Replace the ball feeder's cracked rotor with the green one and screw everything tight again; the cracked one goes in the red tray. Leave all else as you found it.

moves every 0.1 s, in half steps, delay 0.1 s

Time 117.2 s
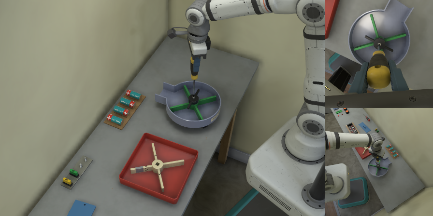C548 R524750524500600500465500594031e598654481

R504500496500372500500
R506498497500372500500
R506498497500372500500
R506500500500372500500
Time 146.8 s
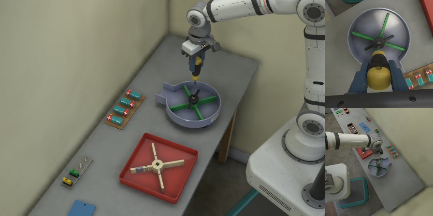C548 R525752524500600500426500433032e598654481

R500502500
R500502500
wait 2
R500504500500530500500
R500506500500562500500
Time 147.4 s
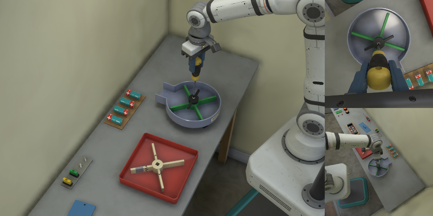C548 R525752524500600500425500434032e598654481

R500508500500578500500
R500510500500580500500
R500510500500578500500
R500508500500576500500
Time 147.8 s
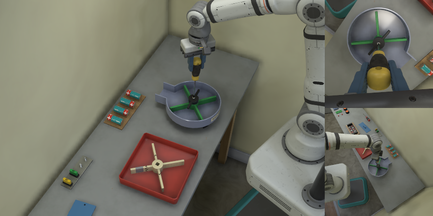C548 R525752524500600500402500481032e598654481

R499508501500576500500
R499508501500578500500
R500500500500494500500
hold
